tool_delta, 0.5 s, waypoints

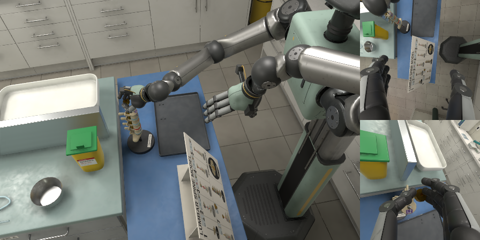R -272 962 852, -69 62 37, 6 -46 89, 10, tips 0 -16 145, 23 12 146, 0 12 146, -23 17 147. L 121 733 586, -28 93 23, 96 25 13, 126, tips 0 76 145, 23 -74 147, 0 -74 147, -23 -74 147. Base. Camera 1274, -3 79 61, 100 4 0

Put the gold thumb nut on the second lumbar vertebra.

R493493494497502498490t500504498i500500500m500500500r500493498 L499499500 B500500500
